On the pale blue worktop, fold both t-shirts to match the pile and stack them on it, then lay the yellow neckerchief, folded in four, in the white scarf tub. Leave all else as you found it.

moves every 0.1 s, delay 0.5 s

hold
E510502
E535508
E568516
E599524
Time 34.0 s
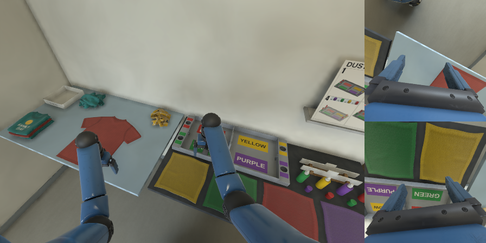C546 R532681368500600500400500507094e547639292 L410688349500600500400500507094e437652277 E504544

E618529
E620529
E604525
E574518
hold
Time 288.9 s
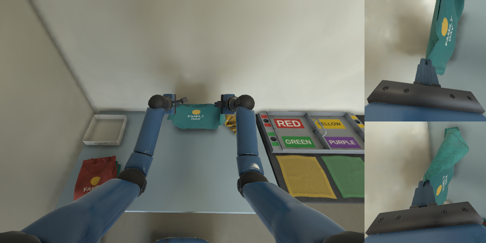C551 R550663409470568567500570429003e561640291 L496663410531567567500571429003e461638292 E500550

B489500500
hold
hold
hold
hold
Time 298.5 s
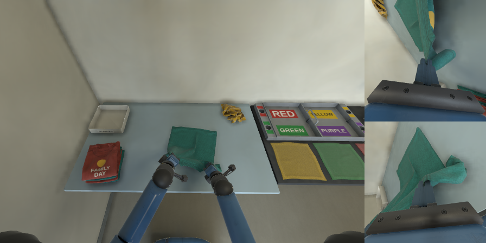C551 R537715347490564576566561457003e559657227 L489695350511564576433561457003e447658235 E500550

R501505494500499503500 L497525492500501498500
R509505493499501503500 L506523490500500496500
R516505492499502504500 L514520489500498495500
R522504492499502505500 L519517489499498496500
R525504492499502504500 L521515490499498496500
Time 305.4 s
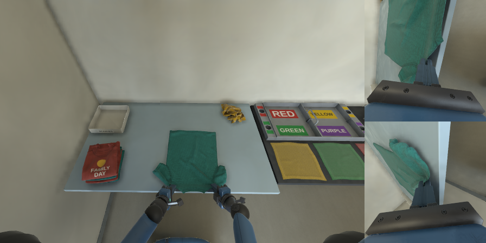C551 R544734326469564570500574433003e554655217 L491734325531564571500574433003e440656223 E500550

R504496478499503500500 L494497477499502504500
R503492481497505501500 L492495478499504508500
R499485491495507501500 L491491486498506511500
R496478500494508501503 L491486494497507513503
R495470506493509502500 L492481497497508514500
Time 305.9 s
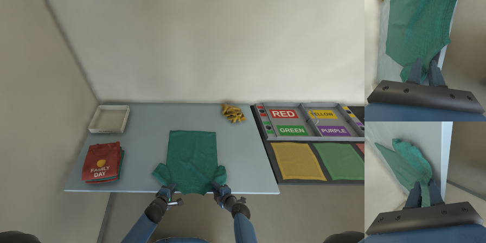C551 R545732323469564570500574433022e552654213 L490732322531564571500574433022e438655220 E500550

R493466507493510502505 L492478498497508515505
R491464508493511502500 L491477498497508515500
R490465508493511502500 L490477498497508515500
R490469509494511501500 L489478498497508515500
R489475509494511502500 L488480499497508514500
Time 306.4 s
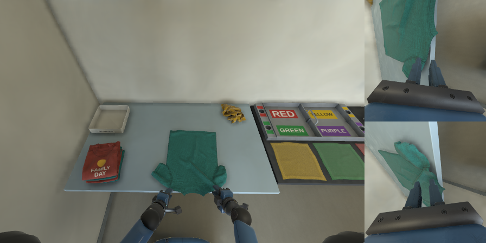C551 R544722319477570567489567426022e556651205 L486726315524572565477569431025e433653214 E500550

R488482510494512504500 L489483500496509511500
R486486512495514506503 L490484500496510509503
R483488513496515507500 L490485499496511507500
R481488514496515508505 L490486499496512506505
R479489516496514508500 L489487499496511506500
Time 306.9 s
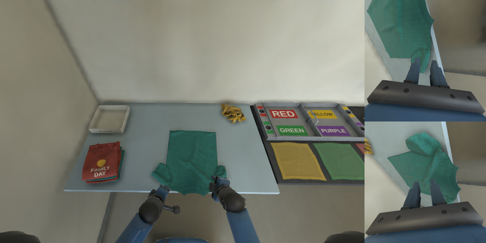C551 R539705324488578562472557423027e563653210 L480714314512581557448554434027e433653213 E500550

R476490518496515507500 L489487499496511506500
R474490519495515507500 L488487499496511506500
R472490521496515508500 L488487499496511507500
R470491522496515508500 L487488499496512507500
R468491523496514507503 L487488499496512506503
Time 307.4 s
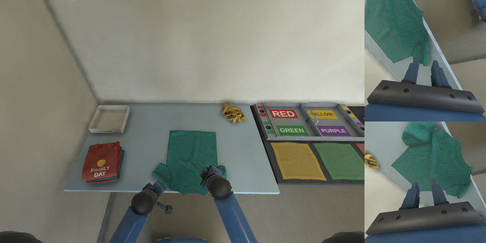C551 R529697331494582557445545430032e563656224 L474705313511587548428541443032e437653211 E500550

R466492524496514507500 L487488499496511506500
R465493525496514507504 L487489499496510506504
R464494525496514507500 L486490499496510506500
R464494525496513507500 L487491500496510506500
R465495525496513506500 L487492500496510506500
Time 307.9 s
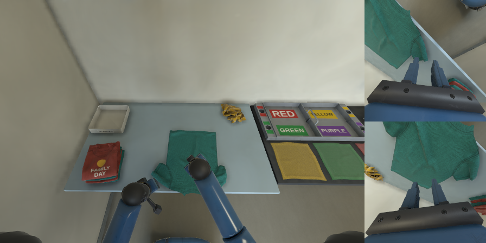C551 R515693342498585552423532445032e556658240 L468699313510591540414529457032e441653212 E500550

R464495525497512506500 L487492499497509505500
R464496526497512506500 L488492499497509505500
R464497525497512506503 L488493499496509505503
R464497525497511506500 L487494500497508505500
R465498525497510506500 L488495500497508505504
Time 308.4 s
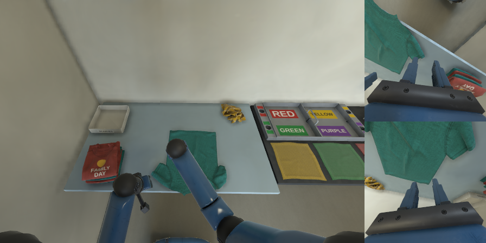C551 R496689356501589546408518466036e541654262 L461693312507595531405516473036e445655216 E500550

R468498523498509505500 L489496499497508504500
R472499519498508504500 L491496499498506503500
R479499514499506504500 L493497499498504503500
R486499509499504503500 L496498500499503502500
R494500504 L498499500500502501500
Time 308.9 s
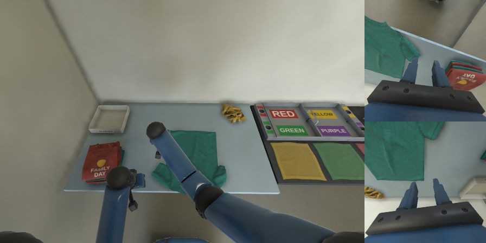C551 R474688371501592539401505489039e522638285 L453689312502597524400505491040e448656222 E500550

hold
R501500500
hold
R500500500
B503499499
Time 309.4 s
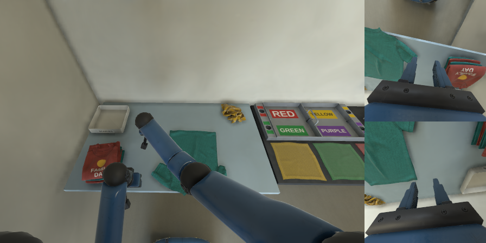C551 R464688378500593537400500500039e513625294 L450688312500598521400500499040e449657224 E500550

B509497498
B516494497
B522492497
B526490496
B530488494
B532487494
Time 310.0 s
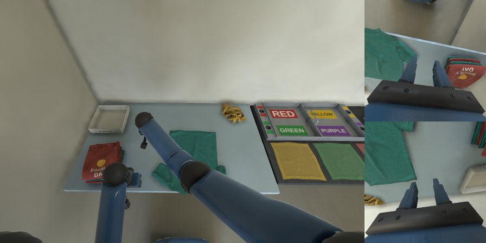C551 R464687379500593537400500499039e514625296 L450688312500598521400500499040e449657225 E500550

B533487494
B533488494
B532488494
B530489495
B526490495
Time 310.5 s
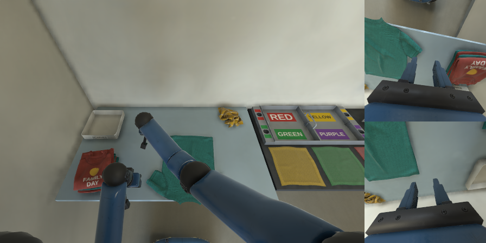C551 R464688378500593537400500499039e514625296 L450688312500598521400500499040e449657225 E500550

B522492496
L500499498 B517494497
L500499497500500500500 B511496498
hold
L499499498
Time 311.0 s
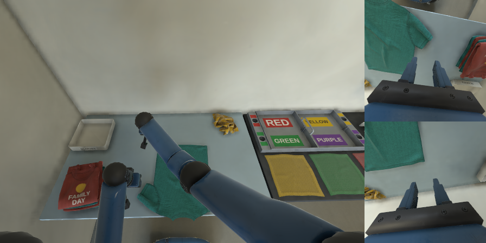C551 R463688378500593537400500499039e514625295 L450688312500598521400500499040e449657225 E500550

hold
hold
hold
hold
hold
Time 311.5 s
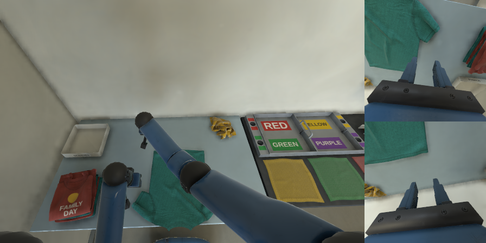C551 R463688378500593537400500499039e513625293 L450688311500598521400500499040e448657223 E500550

R500503500e500503500 L500503500e500503500
R500508499e500509500 L500508499e500509500
R500514499e500516500 L500515499e500516500
R500520499e500520500 L500520499e500520500
R500525500e499520500 L500525500e500521498
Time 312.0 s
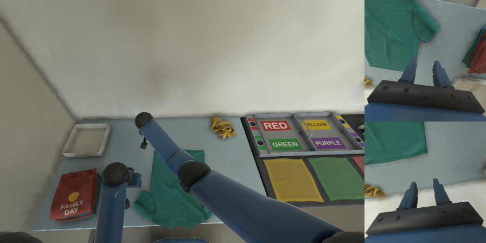C551 R464688379500593537400500499039e513625294 L450688312500598521400500499040e449657224 E500550

R500525501e499519501 L500525501e500520499
R500522501e500519501 L500522500e500520499
R500520500e500520500 L500520500e500520500
R500520499e500520500 L500519499e500520500
R500519499e500520500 L500519499e500520500
